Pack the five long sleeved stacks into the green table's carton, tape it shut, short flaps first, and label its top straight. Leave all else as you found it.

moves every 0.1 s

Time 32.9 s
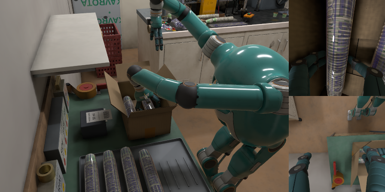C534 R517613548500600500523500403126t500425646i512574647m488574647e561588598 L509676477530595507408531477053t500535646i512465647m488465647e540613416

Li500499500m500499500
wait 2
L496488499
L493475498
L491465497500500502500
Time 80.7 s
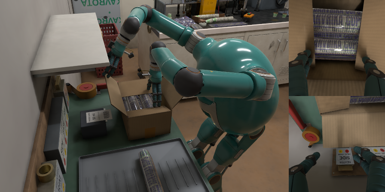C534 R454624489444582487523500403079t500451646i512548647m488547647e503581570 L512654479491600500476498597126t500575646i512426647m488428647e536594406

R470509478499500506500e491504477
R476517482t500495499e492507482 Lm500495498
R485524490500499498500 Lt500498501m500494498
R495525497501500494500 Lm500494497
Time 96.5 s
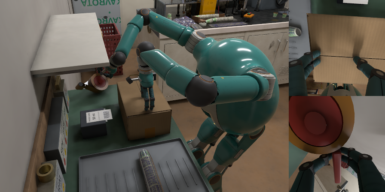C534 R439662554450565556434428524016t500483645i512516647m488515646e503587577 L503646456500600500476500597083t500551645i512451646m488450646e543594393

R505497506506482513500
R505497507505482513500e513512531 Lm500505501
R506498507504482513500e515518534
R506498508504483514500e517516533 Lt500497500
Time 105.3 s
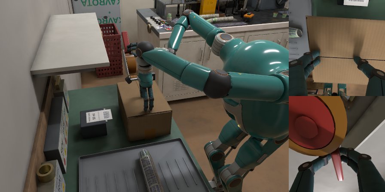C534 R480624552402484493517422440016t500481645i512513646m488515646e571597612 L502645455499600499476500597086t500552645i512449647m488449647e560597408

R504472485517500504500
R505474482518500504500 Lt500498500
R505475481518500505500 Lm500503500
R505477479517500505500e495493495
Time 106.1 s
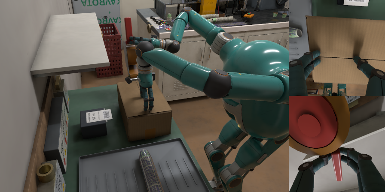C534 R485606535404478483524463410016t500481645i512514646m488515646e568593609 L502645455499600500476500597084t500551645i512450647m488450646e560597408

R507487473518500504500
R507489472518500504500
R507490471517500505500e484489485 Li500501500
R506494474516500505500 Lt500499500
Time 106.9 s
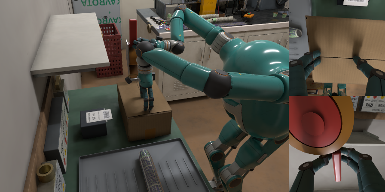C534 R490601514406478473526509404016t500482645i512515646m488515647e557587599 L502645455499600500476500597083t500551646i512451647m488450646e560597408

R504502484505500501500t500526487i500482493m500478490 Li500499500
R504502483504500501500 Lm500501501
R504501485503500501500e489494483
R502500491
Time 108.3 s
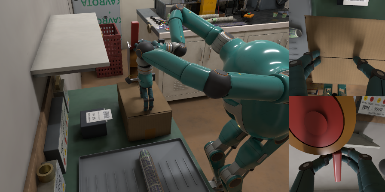C534 R492601506407478471526516405016t500483644i512516647m488516647e551585591 L502646456499600499476501597083t500551645i512450646m488451646e560597408

R500502496
Lm500497500
hold
hold
Lt500501501m500497501
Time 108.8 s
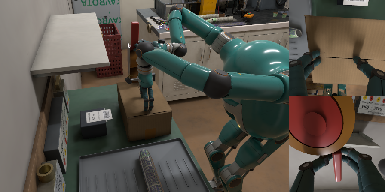C534 R492601505407478471526515404016t500483644i512516647m488516647e550585590 L502646456499600499476500597083t500551645i512450646m488451646e560597408

Le501495499
Lm500496501
R500503498 L502505501500500500500i500500501e503490499
R502503492 L503493500499500504500t500502500
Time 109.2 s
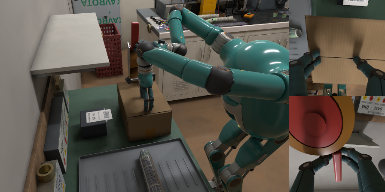C534 R492601505407478472526515404016t500483644i512516647m488516647e550585590 L502646456499600499476500597083t500551646i512450647m488451647e560594408

R505504484501500499500 L506478498499500508500
R506504479 L510459496498500512500t500501500m500501500
R507504477e485495472 L516450496497500514500t500499500
R506504477501500500500e486494471 L522449497496500515500
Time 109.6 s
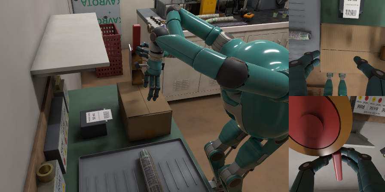C534 R494601496407478471526515405016t500483644i512515647m488516647e545583581 L507628454480598495476500597085t500552646i512450647m488449647e566583401

R506504476e487495470 L527452498496500515500m500502500
R506504476 L529454497496499515500
R506504476501500499500m500476489 L529452497497500515500
R506504476 L528453497496500515500
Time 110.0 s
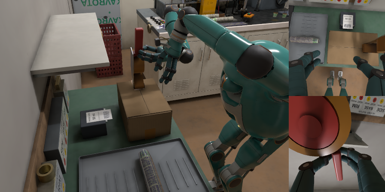C534 R497601485407478471526517405016t500482644i512514647m488516647e540581570 L519607453458590490476499597084t500551646i512450647m488450647e577571394

R505504476 L528454498496500514500
R505504476501500500500 L528455499496500514500
R506504476e494497470 L526457501497500514500
R506504476 L521462507497500512500
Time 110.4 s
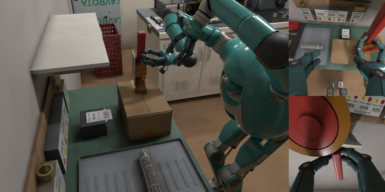C534 R499601475407478471525518405016t500482644i512514647m488516647e537581558 L531588453440578486476499597084t500551646i512450647m488450647e588561391

R506504476 L516468515497500510500
R505504476501500499500 L509478521498500508500
R505504476 L503485523498500506500
R505504476 L500490523499500504500
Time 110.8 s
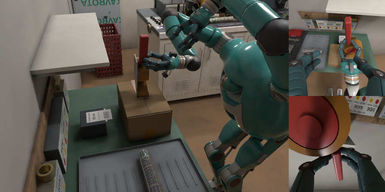C534 R502601465407478471525518405016t500482644i512514647m488516647e535581547 L534579461431571483476500597084t500551646i512450647m488450647e590555398

R506504476e499501474 L498494522
R506504476501500500500e500501474 L497497521
R506504475e500502475 L495499521
R505504476e501503475 L492503521500500498500
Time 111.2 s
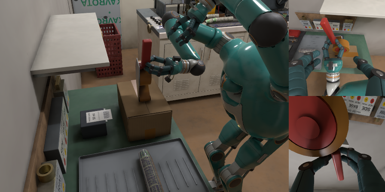C534 R504601455407478471525519405016t500482645i512514647m488516647e535582536 L533577471431571483476500597084t500551646i512450647m488450647e587553407

R506503475t500525488i500484493e502504474 L490507520501500496500
R506504475501500500500e502504476 L488512518502500494500
R506504474e503504476 L487514515502500493500
R506503474502499500500e506501475 L486515513502500493500
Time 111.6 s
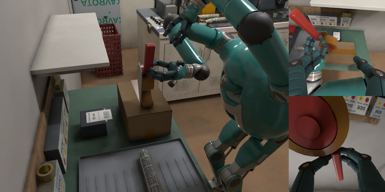C534 R507602444407478471525521405016t500482645i512514646m488516647e536582525 L528582478438577484475500597084t500551646i512450647m488450647e583554415

R507503473503499500500 L485518511502500492500
R507503472503500500500 L485520511503500491500
R507503472504500500500 L484524509503500489500
R506502474507500501500 L483528507503501489500e487513509
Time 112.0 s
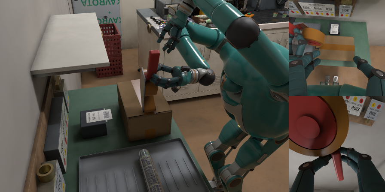C534 R510602433407479469525527407016t500482645i512514646m488516647e539583515 L522592483450586487475500597084t500551646i512450647m488450647e576559421

R506501476511500503500 L483532505503501488500e487515507
R506502476515500504500 L483535501504500488500
R506502476517500504500 L483538497504500487500
R506503474518500505500 L484540495503500487500
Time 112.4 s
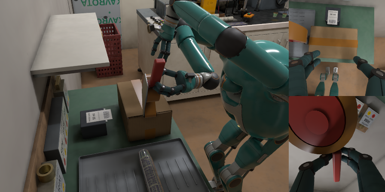C534 R512603422408482465523548415016t500483644i512516647m488515647e544582507 L515608483467594492476500597084t500551646i512450647m488450647e570567423

R507505472518500505500i500480492e515494480 L484541495503500487500
R508510472518499505500e516498477 L484542495503500487500
R507513473519500505500e515501478 L484542494504500488500
R506516474520500505500e515502479 L484543494504500488500
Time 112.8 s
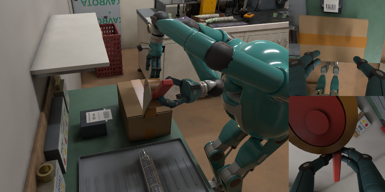C534 R515607412409485461519568429016t500483644i512516647m488515647e550581498 L509624481484599496476500597084t500551646i512450647m488450647e563580424

R506516475519500505500 L485541494503500488500
R506520477519500505500 L488538495502500490500
R506522478520500505500 L491531497502500493500e494517507
R506523479520500505500 L495524499501500496500e498507505
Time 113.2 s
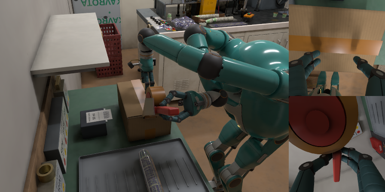C534 R517617400410491457513588454016t500483644i512516647m488515647e556584489 L503641479500600500475500597084t500551646i512450647m488450647e559590428

R505525481519500504500 L498518499
R505527483519500504500 L499515500
R504528485520500505500 L499514500
R503528487519500505500 L500508501
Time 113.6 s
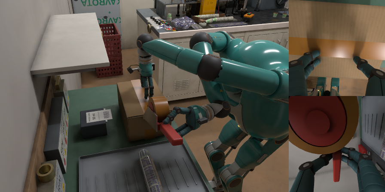C534 R520629392410498456507598481016t500483644i512516647m488515647e562590481 L503646479500600500475500597084t500551646i512449647m488450647e558592428

R502526490517500504500t500523489i500479491m500476488 Li500501500
R501519494513500503500 L500507500
R500510497508500502500 Lm500501500
R500505499504500501500 Li500501500
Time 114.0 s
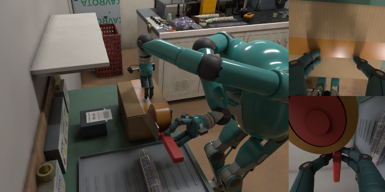C534 R520636390411501455504600496016t500483644i512516647m488515647e564595478 L503646479500600500475500597085t500551646i512450647m488450647e558592428

R500503499503500501500e503500498
Re503499498 Li500501500
R499500500502500500500
hold
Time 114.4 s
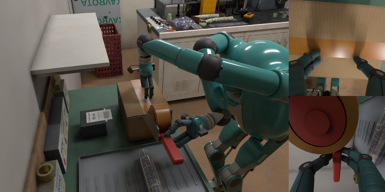C534 R520638390410502456503600498016t500483644i512516647m488515647e565595477 L503646479500600500475500597085t500551645i512449646m488450646e558592428

hold
R500499500 Li500502500
hold
hold
R500498500
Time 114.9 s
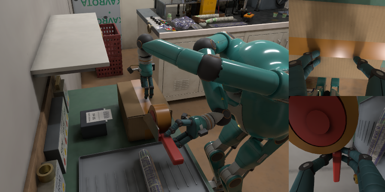C534 R520637390410502455504600498016t500483644i512516647m488515647e565595477 L503646479500600500475500597085t500551645i512450646m488450646e558592428

Li500502501
hold
hold
R500499500503500500500 L500508500
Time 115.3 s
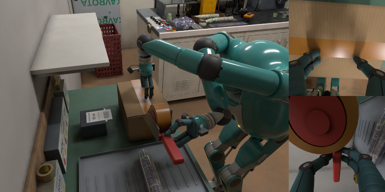C534 R521637390410503455504600498016t500483644i512516647m488515647e565595477 L503646479500600500475500597085t500551645i512449646m488450646e558592428

R500499499505500499500
R500499498505500498500 L500509500m500502501
R499501497505500498500
R499505498505500498500 Lt500499500i500503501
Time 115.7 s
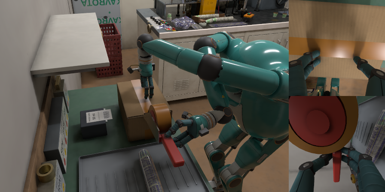C534 R521637389411508456506600505016t500483644i512516647m488515647e565593477 L503646479500600500475500597085t500551645i512450646m488450646e558592428

R500510498505500499500
R499515500504500500500
R499516502503500501500
R498511505t500522490i500478490
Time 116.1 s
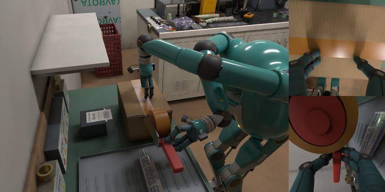C534 R521644389411510456507599509016t500483644i512516647m488515647e565597477 L503646479500600499475500597085t500552645i512450647m488450646e558592428

R498505506
R497502505
R498501504 Lm500501501
R498501504502501500500
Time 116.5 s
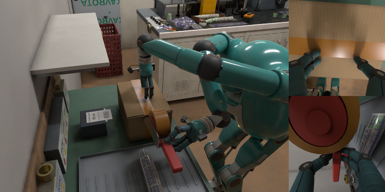C534 R521645390411510456507599509016t500483644i512516647m488515647e565597477 L503646478500600499475501597085t500552645i512450647m488450647e558592428

R497500504
Lt500497500
hold
hold
R498500503503500501500 Lt500497501
